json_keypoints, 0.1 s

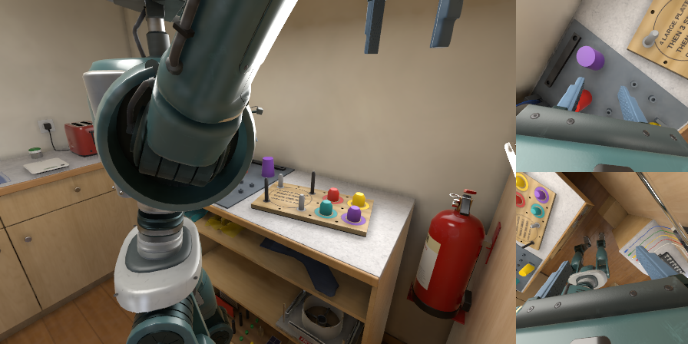R 360 -209 1374, 0 0 -100, 0 -100 0, 110. L 348 554 1033, 39 9 -92, -47 -83 -28, 58. Base. Camera 53 -533 1341, 26 89 -37, 96 -29 -2
{"right": {"points": [360.1, -209.1, 1494.3, 360.2, -144.0, 1374.3, 360.2, -274.0, 1374.2]}, "left": {"points": [301.1, 543.4, 1143.0, 329.7, 521.6, 1022.0, 366.7, 587.0, 1044.4]}, "base": [0.0, 0.0, 0.000]}

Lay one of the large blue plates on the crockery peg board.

{"right": {"points": [360.2, -209.2, 1494.2, 360.3, -144.1, 1374.2, 360.2, -274.1, 1374.2]}, "left": {"points": [280.6, 585.5, 1150.7, 308.6, 564.1, 1029.4, 355.3, 621.6, 1055.4]}, "base": [-0.1, 0.0, 0.000]}
